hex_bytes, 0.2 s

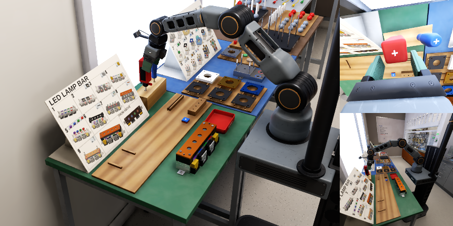R -84 822 1572, -25 96 12, 42 -1 91, 64. Base. Camera 1029, 0 56 83, 100 0 0

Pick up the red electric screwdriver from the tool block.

8318088378077EC80251B800800800
